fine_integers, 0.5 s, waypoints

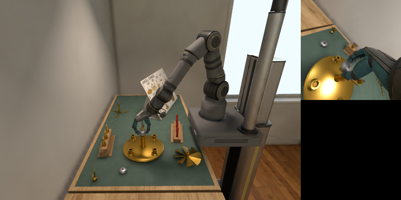R 450 155 933, 0 0 -100, 100 1 0, 32, tips 13 14 104, 20 59 105, 6 59 105. Base. Camera 398 870 1414, 1 -92 -40, -100 -1 -1
44984,15524,93308,-22056,-22352,0,3211,1253,1421,10434,2038,5898,10519,570,5886,10512,0,0,0

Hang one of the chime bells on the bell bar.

44933,15521,92707,-22212,-22275,-79,4014,1244,988,10444,2049,6257,10537,573,6243,10538,80,-1,0
